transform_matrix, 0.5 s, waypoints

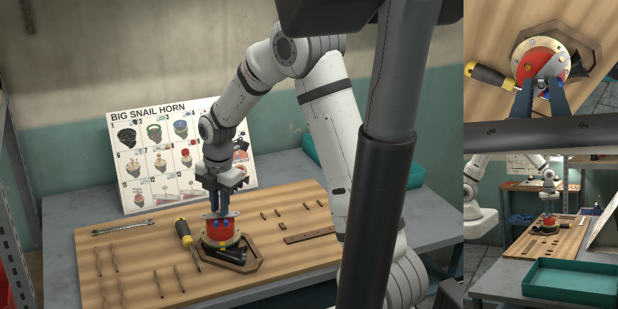R 518 125 1000, -1 0 -100, -84 -54 1, 19. Base. Camera -400 420 1704, 82 -29 -50, -34 -94 -1
matrix: 0.540 -0.841 -0.010 0.518 -0.842 -0.540 0.002 0.125 -0.007 0.007 -1.000 1.000; gripper: 0.019
base: 0.000 0.000 0.000

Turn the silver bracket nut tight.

matrix: 0.845 -0.535 -0.004 0.518 -0.535 -0.845 0.001 0.125 -0.004 0.001 -1.000 1.001; gripper: 0.000
